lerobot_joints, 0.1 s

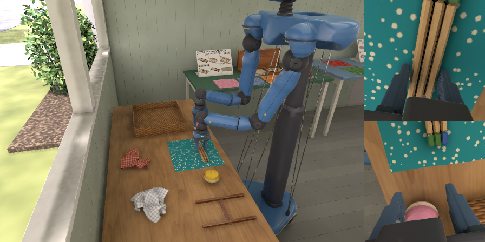R joints -4 -3 113 0 -109 -86, 410 -195 102, 0 0 -100, 100 -1 0, 60. L joints -33 14 78 0 -91 -58, 449 -27 22, 0 0 -100, -100 3 0, 42. Torso joints 754. Base. Camera 843 1220 929, -19 -86 -48, -97 22 -2
{"right_j1.pos": -3.8, "right_j2.pos": -3.0, "right_j3.pos": 112.6, "right_j4.pos": -0.2, "right_j5.pos": -109.5, "right_j6.pos": -85.9, "right_grip.pos": 64, "left_j1.pos": -33.3, "left_j2.pos": 13.8, "left_j3.pos": 77.8, "left_j4.pos": 0.1, "left_j5.pos": -91.3, "left_j6.pos": -58.2, "left_grip.pos": 45, "t1.pos": 754.1, "forward.pos": 0.0, "left.pos": 0.0, "turn_left.pos": 0.0}

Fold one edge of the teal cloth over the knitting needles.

{"right_j1.pos": -3.8, "right_j2.pos": -3.1, "right_j3.pos": 112.6, "right_j4.pos": -0.2, "right_j5.pos": -109.4, "right_j6.pos": -86.1, "right_grip.pos": 64, "left_j1.pos": -33.2, "left_j2.pos": 13.7, "left_j3.pos": 78.3, "left_j4.pos": 0.1, "left_j5.pos": -91.8, "left_j6.pos": -58.3, "left_grip.pos": 45, "t1.pos": 754.1, "forward.pos": -0.1, "left.pos": 0.1, "turn_left.pos": 0.0}
